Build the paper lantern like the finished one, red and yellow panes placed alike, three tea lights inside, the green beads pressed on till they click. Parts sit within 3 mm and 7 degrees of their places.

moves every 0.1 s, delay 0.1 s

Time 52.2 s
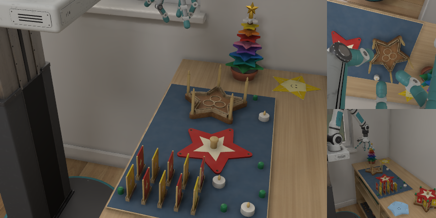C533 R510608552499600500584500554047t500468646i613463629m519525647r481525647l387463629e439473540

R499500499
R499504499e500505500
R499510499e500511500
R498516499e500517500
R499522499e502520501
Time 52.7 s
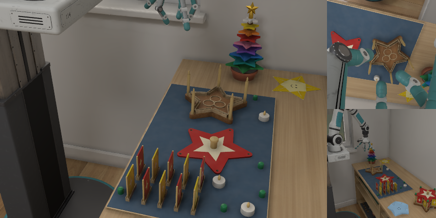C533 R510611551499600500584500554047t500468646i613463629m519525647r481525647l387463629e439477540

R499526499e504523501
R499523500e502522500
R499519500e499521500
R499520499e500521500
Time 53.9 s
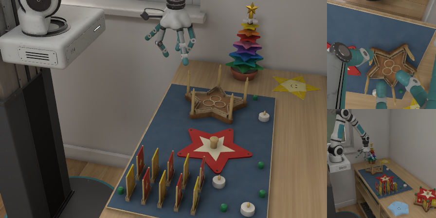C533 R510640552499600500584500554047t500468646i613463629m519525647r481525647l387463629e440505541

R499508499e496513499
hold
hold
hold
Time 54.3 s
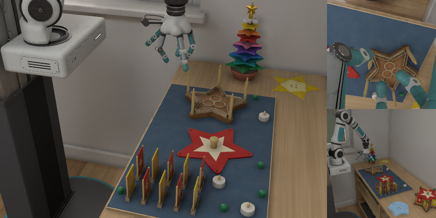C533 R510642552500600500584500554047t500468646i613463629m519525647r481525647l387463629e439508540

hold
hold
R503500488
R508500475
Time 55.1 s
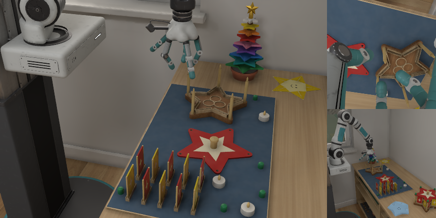C533 R516643534499600501584500554047t500468646i613463629m519525647r481525647l387463629e444510535

R517500449
R518500450
R518500450
R517499450
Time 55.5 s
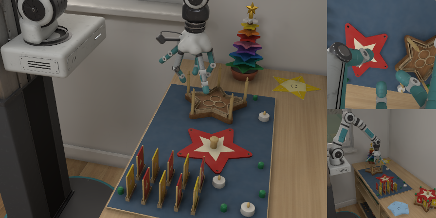C533 R525643513499600501584501555047t500468646i613463629m519525647r481525647l387463629e451513527

R517499450500499499500
R517500450
R518500449
R517501450
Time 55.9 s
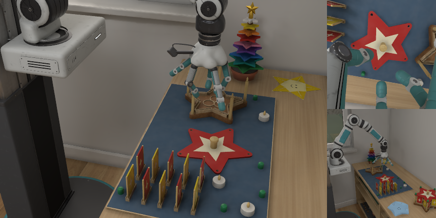C533 R533643491499600501583500555047t500468646i613463629m519525647r481525647l387463629e458519518

R517502450
R517504451499499500500
R517507451
R517510452
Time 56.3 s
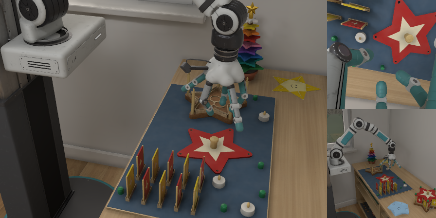C533 R541645470499600501583500556047t500468646i613463629m519525647r481525647l387463629e466528507

R517514452
R516518454
R515523456
R515528460499499499500
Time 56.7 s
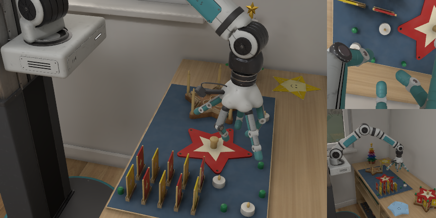C533 R548652450499600501583500556047t500468646i613463629m519525647r481525647l387463629e474543496

R513535465
R510540470
R507545478
R505546485
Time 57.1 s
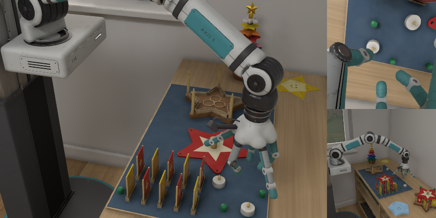C533 R553668435499600501582500557047t500468646i613463629m519525647r481525647l387463629e480563487

R503541492
R501531497
R499516500
R499504501
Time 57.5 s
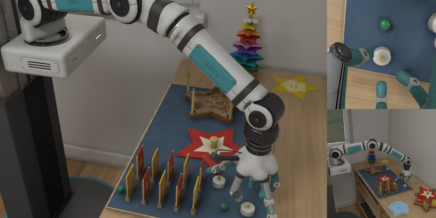C533 R555684432499600501582500557047t500468646i613463629m519525647r481525647l387463629e482575485

hold
R499499501500499500500
hold
hold
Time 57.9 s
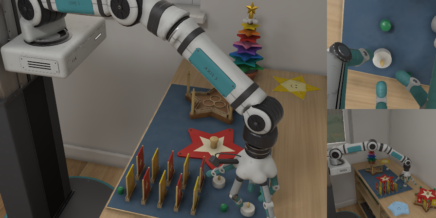C533 R555684432499600500582500558047t500468646i613463629m519525647r481525647l387463629e482575485

hold
hold
R499498501
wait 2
R500499501
hold
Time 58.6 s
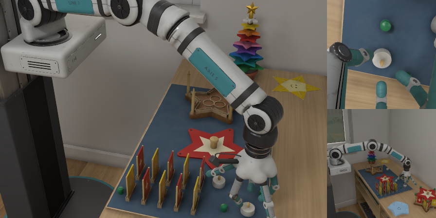C533 R555684432499600500582500558047t500468646i613463629m519525647r481525647l387463629e482574485

R499499501
R499501501
R500506501
R501511501
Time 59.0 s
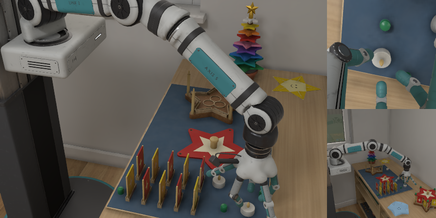C533 R555685432499600500582500558047t500468646i613463629m519525647r481525647l387463629e482575485

R500515501
R499515501
R499513501
R499508500
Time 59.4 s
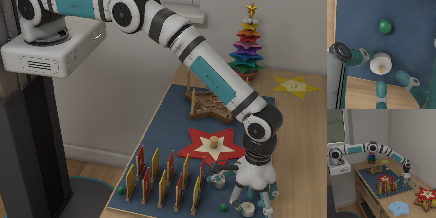C533 R555691432499600501582500558047t500468646i613463629m519525647r481525647l387463629e483581485

R499504500
hold
R499500501
Rt500501500m499499500r501499500
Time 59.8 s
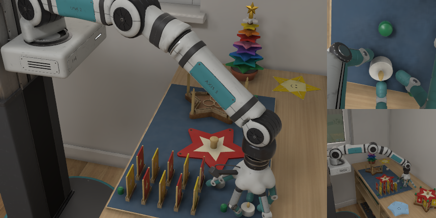C533 R555693432499600500582500558047t500468646i613463629m519525647r481525647l387463629e483582485

Rt500504500m497496500r503496500
Rt500504500
Rt500504500m497496500r503496500
Rt500504500m497496500r503496500
Rt500504500m497496500r503496500
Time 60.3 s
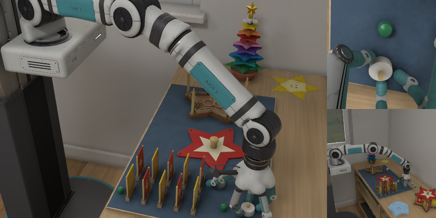C533 R555693432499600500582500558038t500472646i613463629m516521647r484521647l387463629e483582485

Rt500504500m497496500r503496500
Rt500504500m497496500r503496500
Rt500501499m499499499r501499499
Rt500504498i499500500m498497498r503497498l501500500
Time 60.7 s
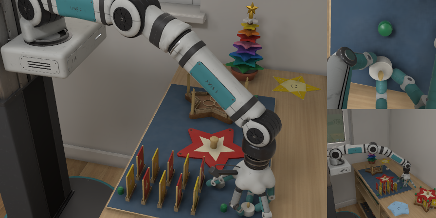C533 R555693432499600500582500558031t500475647i613463629m514518647r486519648l387463629e483582485

Rt500507496i497501503m496495496r504494496l503501503
Rt500509496i493502506m495494496r505493496l507502506
Ri493503506l507503506
Ri493503506l507503506
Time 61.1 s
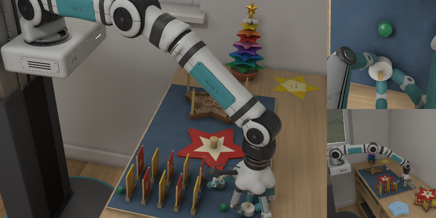C533 R555693432499600500582500558030t500476646i606465635m513518646r487518646l394465635e483582485

Ri494502505l506502505
Ri495502504l505502504
Ri497501502l503501502
R499496500
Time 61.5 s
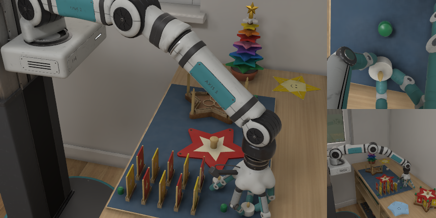C533 R555693432499600500582500558030t500476646i600468640m513518646r487518646l400468640e483582485

R499485501
R499472503500498500500
R500458508500496500500
R499450515500495500500
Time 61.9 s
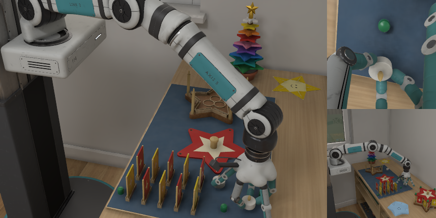C533 R555683434499600500580500560030t500476646i597469642m513518646r487518646l403469642e482572486

R499450525500495500500
R499455535500495500500
R499463543500495500500
R498469547501494500500
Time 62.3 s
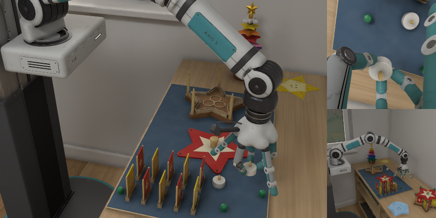C533 R555664447500600500575500566030t500476646i597469642m513518646r487518646l403469642e479552495

R498476551501494501500
R498481553500495501500
R498487555500495500500
R498490556501495500500
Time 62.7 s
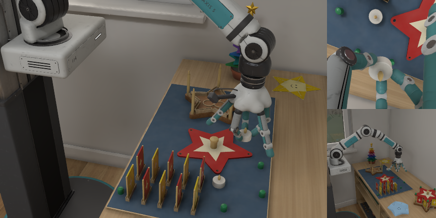C533 R555656470500600500570501572030t500476646i597469642m513518646r487518646l403469642e476539507

R498493556501495500500
R498495556501494500500
R497497556501494500500
R497499555501495500500
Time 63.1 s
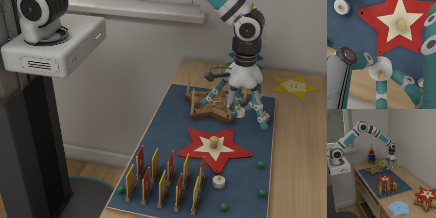C533 R554654494500600500563500577030t500476646i597469642m513518646r487518646l403469642e474532518

R498501555500495500500m497495498r504493497
R498503556500494500500
R498505556501494500500
R498507555501495500500
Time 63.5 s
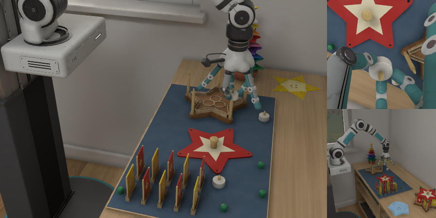C533 R554655519500600500557500582030t500476646i597469642m513518646r487518647l403469642e474530528

R497511554501495500500
R497515552501495500500
R497521550500495500500
R498527547500494500500
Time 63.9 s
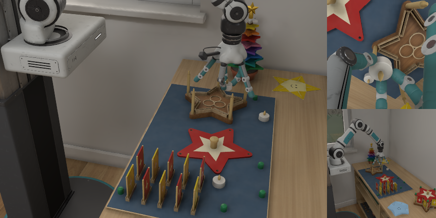C533 R553662542499600500551501586030t500476646i597469642m513518646r487518647l403469642e477532539

R498535539501494500500
R498541530501495500500
R498539518501496499500
R499531508501497499500
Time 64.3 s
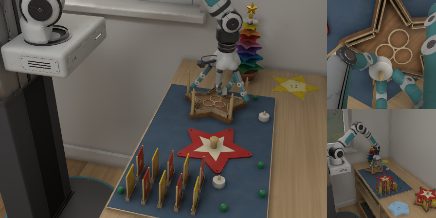C533 R553679555499600500544500590030t500476646i597469642m513518646r487518647l403469642e484541546

R499517502
R499505500500499500500
hold
hold
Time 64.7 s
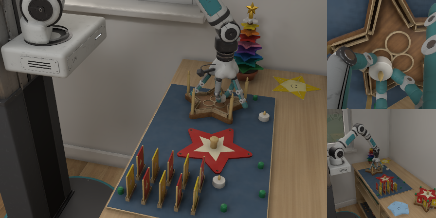C533 R553683556499600500542500591030t500476646i597469642m513518646r487518647l403469642e486544546

hold
hold
R499499498
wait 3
R498504500
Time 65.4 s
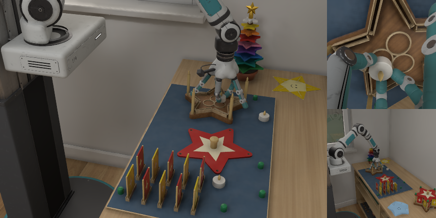C533 R553684556499600500542500591030t500476646i597469642m513518646r487518647l403469642e486544546

R497509500
R498509500
R499506499
R499505499
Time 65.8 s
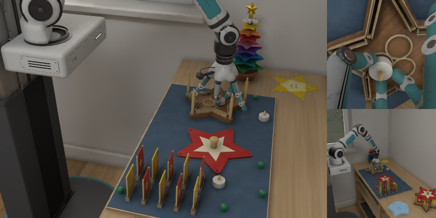C533 R552687556499600500542500591030t500476646i597469642m513518646r487518647l403469642e487547547

R498504499
R499502500
R499501500
hold
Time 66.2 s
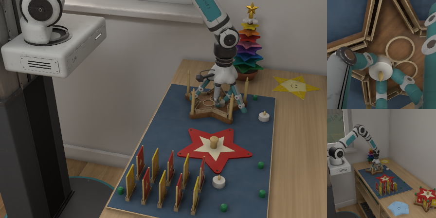C533 R552689556499600500542500591030t500476646i597469642m513518646r487518647l403469642e488548547

hold
Rt500504498i501499499m498497498r502496498l499499499
Rt500499500i501500500m500499500r500499500l499500500
Rm500501500r500501500
Ri501500499m501501500r499501500l499500499
Rt500499500r499501500
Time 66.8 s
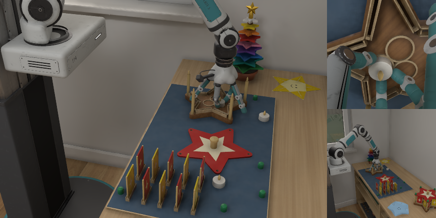C533 R552689556499600500542500591032t500474646i597469642m514518646r486519647l403469642e488548547

Rm501502500r499502500
Rt500497500i499500501m502503500r498502500l501500501
Rm503504501
Rt500499500m503504501r499501500
Rt500501500i506498496r499502500l494498496
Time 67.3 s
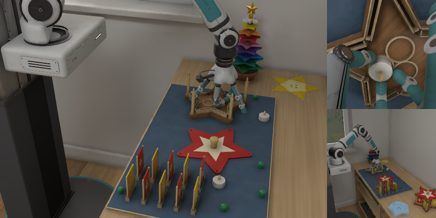C533 R552689556499600500542500591039t500471646i597469642m516522647r484521647l403469642e488548547

Ri510497492l490497492
Ri508497494l492497494
Ri511496491l489496491
Rm499500500
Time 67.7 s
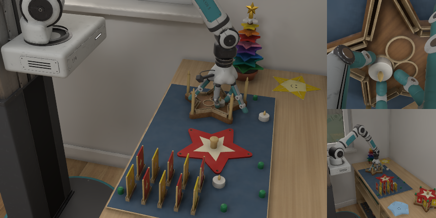C533 R552689556499600500542500591040t500473646i603466638m517523647r484523647l397466638e488548547

hold
R499492499
R499480499i503499497l497499497
R499466497500502500500t500496501m502502500r498503500
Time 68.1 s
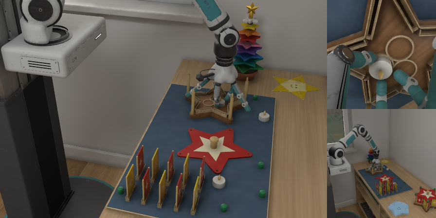C533 R552685556499600500542500591040t500473646i611464631m516523647r483523647l389464631e486545546

R498454494500504500500m503503500
R497451485500505500500t500496500i502499498l498499498
R495456472500506500500
R494467460500506500500
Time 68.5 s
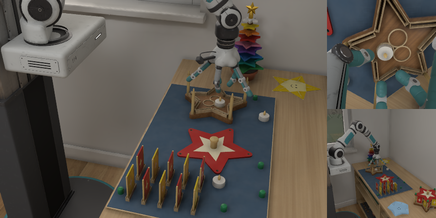C533 R551666549500600500549500587047t500468647i612463630m519526647r482525647l388463630e478533542

R494477453500506500500i501500499l499500499
R492486449500506501500
R492491447500505500500
R492496446500505500500
